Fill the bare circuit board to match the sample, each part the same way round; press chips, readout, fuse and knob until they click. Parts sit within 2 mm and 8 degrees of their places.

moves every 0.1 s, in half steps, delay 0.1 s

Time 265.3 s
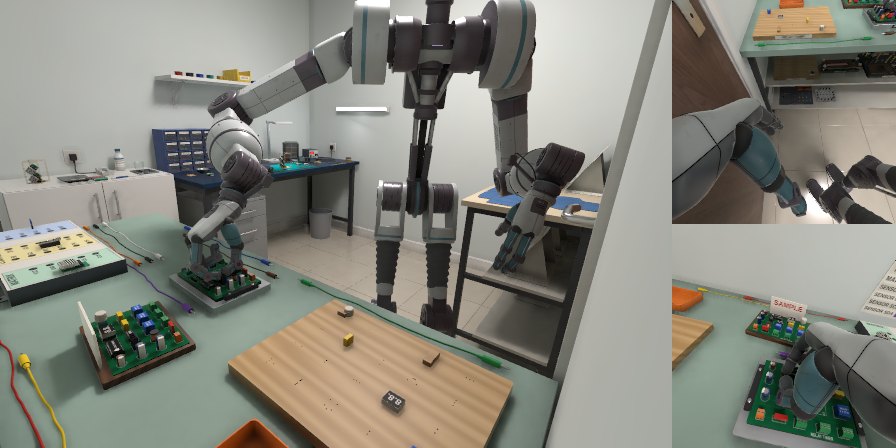C518 R439583412522594474425500434000t524546633i527570636m509555579e411500549 L612583459478588543533465588119t521514652i530370654m506370654e667553563

R501500503t503510495m500501500
R500500504
R499500504e496492499
Re494490498
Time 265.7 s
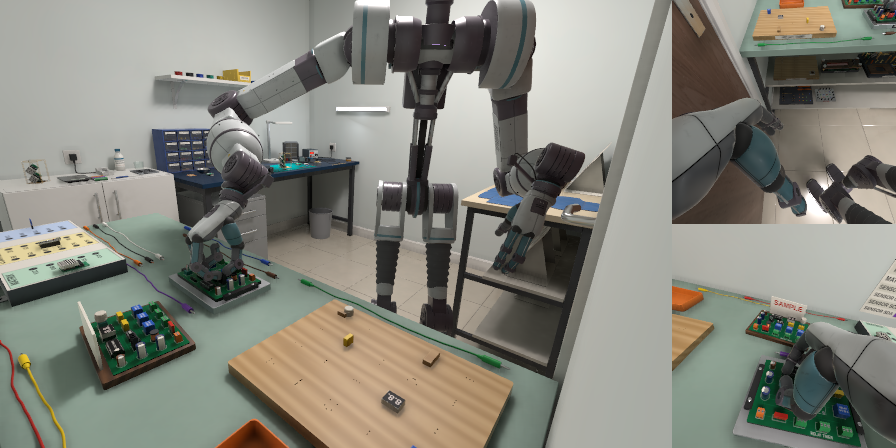C518 R439583413522594474425500434000t524545633i527570635m509556579e411500549 L612583459478588543533465588119t521514652i530370654m506370654e667553563

R497502501
R500502500
R501502498
hold
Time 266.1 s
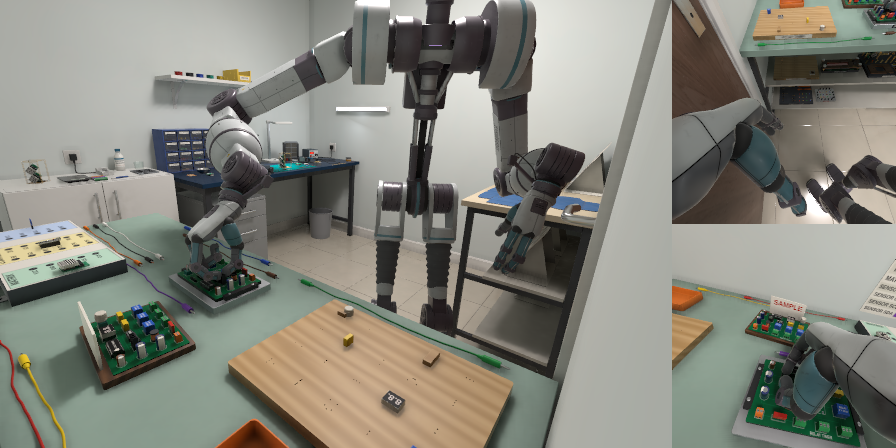C518 R439584413522594474425500434000t524545633i527570635m509556579e411499549 L612583459478588543533465588119t521514652i530370654m506370654e667553563

hold
hold
R500502500t501505498i501495497
Rt500501500i500499500
Rt500499500i500501500
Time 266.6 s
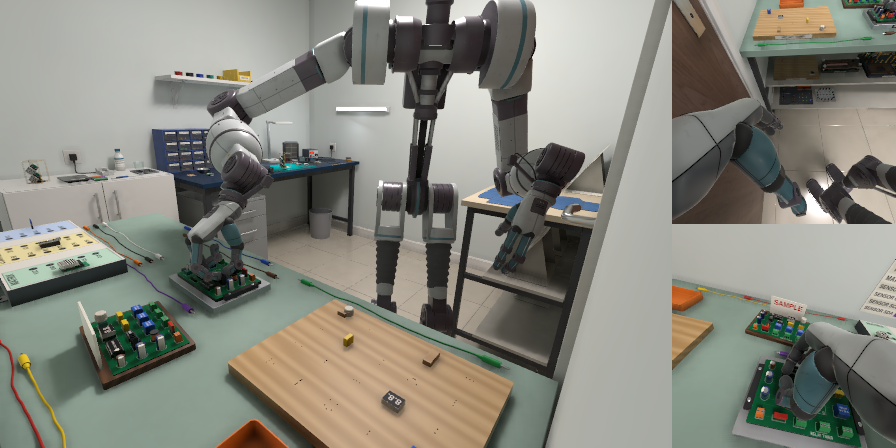C518 R439584412522594474425500434000t524545633i527570636m509556579e411500549 L612583459478588543533465588119t521514652i530370654m506370654e667553563

hold
Rt500498500i500501500
Ri500502500
Rt500496500i499503500
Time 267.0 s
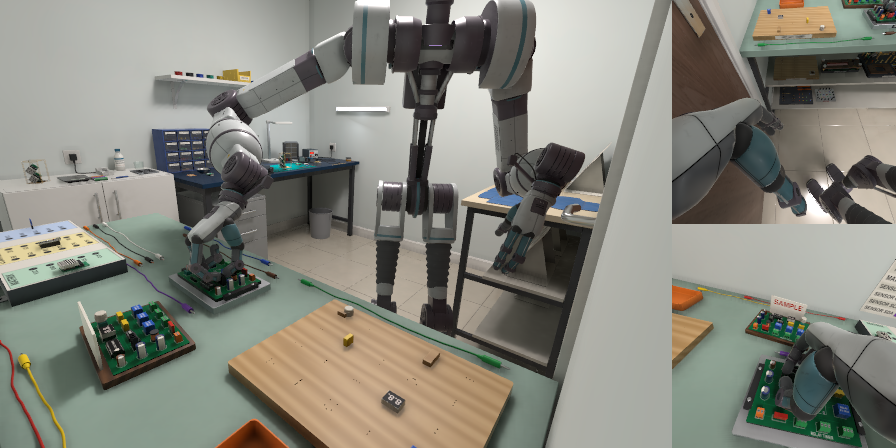C518 R439584412522594474425500434000t524544633i527571636m509556579e411500549 L612583459478588543533465588119t521514652i530370654m506370654e667553563

Rt500498500i499504500m500499503
R500498500m500499508
R500494500m500498509
R500484500m500500509
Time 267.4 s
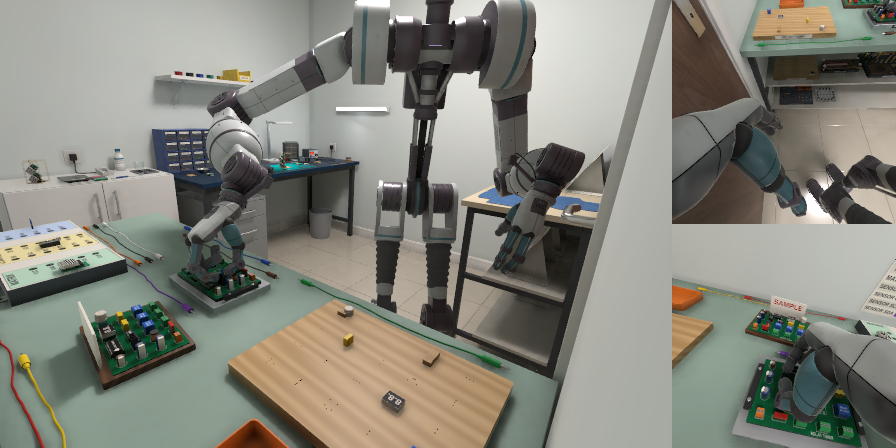C518 R439584412522594474425500434003t524541633i526575636m509554584e411499549 L612583459478588543533465588119t521514652i530370654m506370654e667553563

R501478498t500499500i500501499m500500506
R508474490t500496500i500504499m500500503
R521476480m500500502
R541482460500498500500t500497500
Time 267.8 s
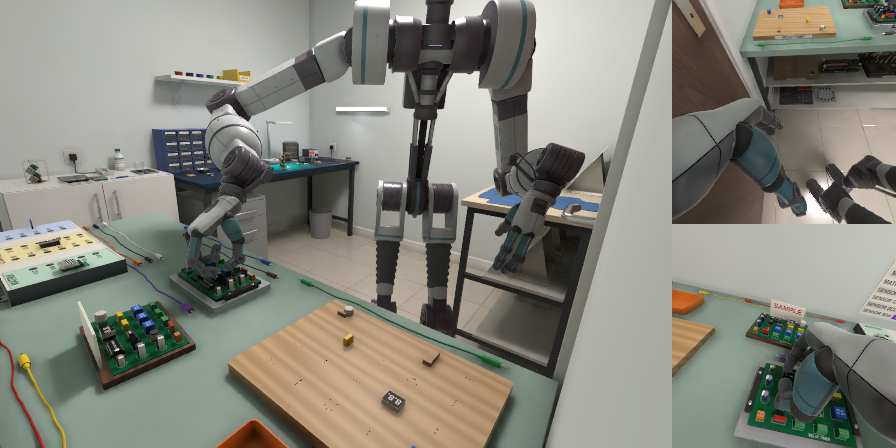C518 R440579411522594474425500434006t524539633i526578635m509554592e410498548 L612583459478588543533465588119t521514652i530370654m506370654e667553563

R561492442500496500500
R579498423500496500500
R590498413500496500500e553598418
R596498408e561594408
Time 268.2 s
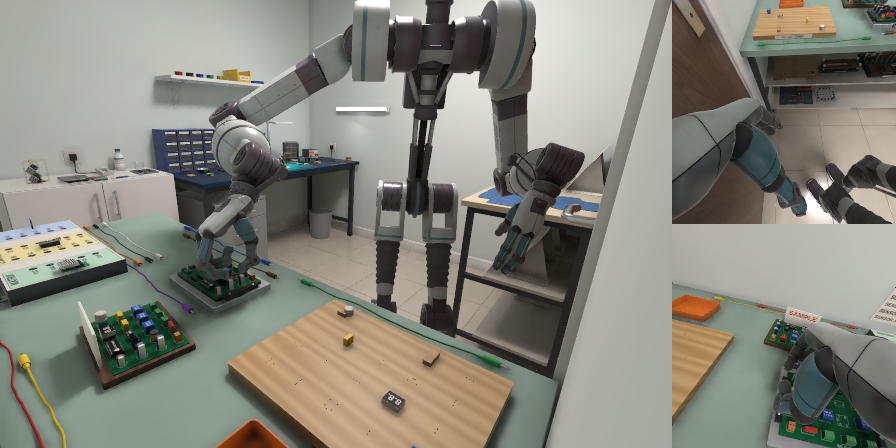C518 R453578399523594475426500433009t524537633i526579635m509554593e418516535 L612583459478588543533465588119t521514652i530370654m506370654e667553563

R596498407499496502500e566584403
R598498407e570576403
R597500411500496500500
R595500410500496500500
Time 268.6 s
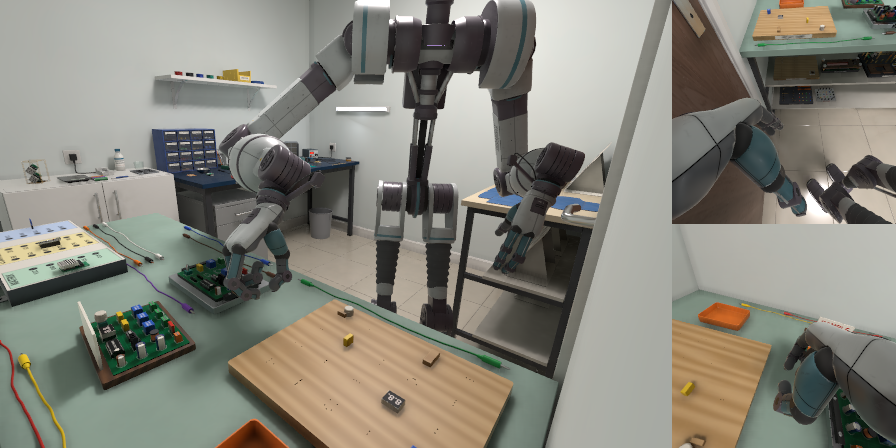C518 R473578380523594476428500431009t524537633i526579635m509554593e433531515 L612583459478588543533465588119t521514652i530370654m506370654e667553563

R594498408498496499500
R598500409498496499500
R598500409e579528402
R596498408499496502500
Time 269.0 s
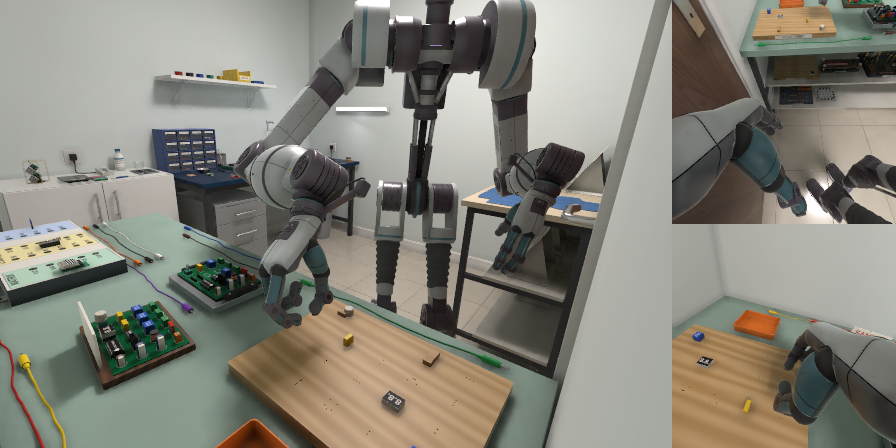C518 R493577361525594476430500429009t524537633i526579635m509554593e449540494 L612583459478588543533465588119t521514652i530370654m506370654e667553563

R592500411
R581504424498498499500
R564512439498498499500
R542520458
